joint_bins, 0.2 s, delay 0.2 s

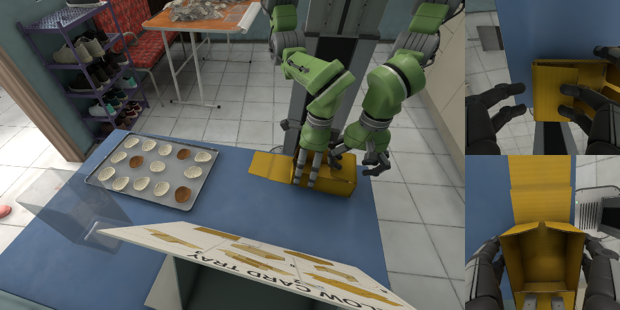R joints -22 -20 57 69 130 134 -24, 433 -57 47, 0 0 -100, -100 7 0, 125, tips 19 -71 147, 18 70 147, -18 70 147, -18 -70 147. L joints -22 -19 62 65 128 137 -124, 441 53 67, 0 0 -100, -7 -100 0, 48, tips 18 32 130, 18 -32 131, -18 -32 131, -18 32 131. Torso joints 714. Base. Camera 901 -126 555, -65 -21 -73, -26 96 -5

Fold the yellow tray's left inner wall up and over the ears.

128 128 128 128 128 128 128 255 128 128 128 128 128 128 128 129 128 128 128 128 126 131 117 130 135 118 139 78 128 126 128 128 130 128 128 130 128 128 126 128 128 128 128 128
